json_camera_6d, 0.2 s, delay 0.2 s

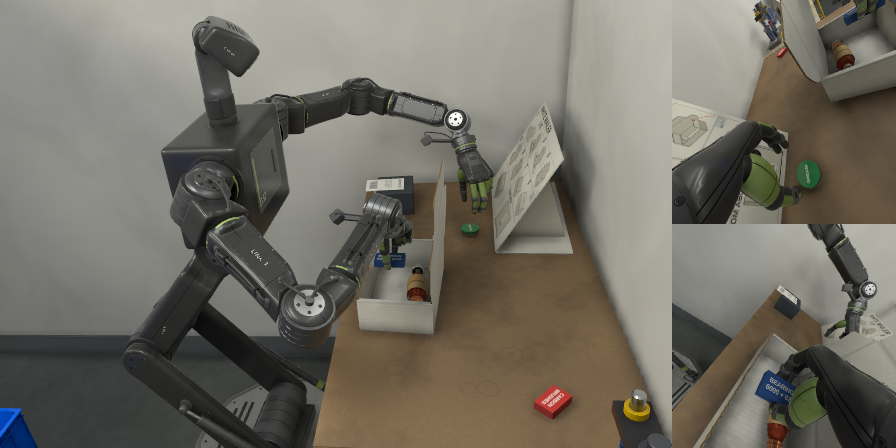R 124 77 1424, 12 82 56, 21 -57 79, 31, tips 15 21 124, 24 67 126, 6 68 125, -10 43 55, -22 42 51. L 364 -57 1660, 10 87 48, -29 -44 85, 57, tips 15 -11 125, 23 -83 126, 6 -83 125, -10 -40 66, -21 -39 60. Base. Camera 884, -11 -87 -48
{"right": {"position": [0.124, 0.077, 1.424], "rotation": [-0.970, -0.026, 0.241, 0.213, -0.569, 0.794], "gripper": 0.031, "thumb": [0.015, 0.021, 0.124], "index": [0.024, 0.067, 0.126], "middle": [0.006, 0.068, 0.125], "ring": [-0.010, 0.043, 0.055], "little": [-0.022, 0.042, 0.051]}, "left": {"position": [0.364, -0.057, 1.660], "rotation": [-0.953, 0.227, -0.203, -0.286, -0.439, 0.852], "gripper": 0.057, "thumb": [0.015, -0.011, 0.125], "index": [0.023, -0.083, 0.126], "middle": [0.006, -0.083, 0.125], "ring": [-0.010, -0.040, 0.066], "little": [-0.021, -0.039, 0.060]}, "base": [0.000, 0.000, 0.000]}

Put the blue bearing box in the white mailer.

{"right": {"position": [0.142, 0.076, 1.502], "rotation": [-0.968, -0.025, 0.249, 0.213, -0.603, 0.769], "gripper": 0.017, "thumb": [0.016, 0.035, 0.122], "index": [0.023, 0.061, 0.124], "middle": [0.006, 0.063, 0.124], "ring": [-0.010, 0.044, 0.055], "little": [-0.021, 0.041, 0.052]}, "left": {"position": [0.364, -0.057, 1.661], "rotation": [-0.953, 0.226, -0.203, -0.286, -0.440, 0.851], "gripper": 0.057, "thumb": [0.015, -0.011, 0.125], "index": [0.023, -0.083, 0.126], "middle": [0.006, -0.083, 0.125], "ring": [-0.010, -0.040, 0.066], "little": [-0.021, -0.039, 0.060]}, "base": [0.000, 0.000, 0.000]}
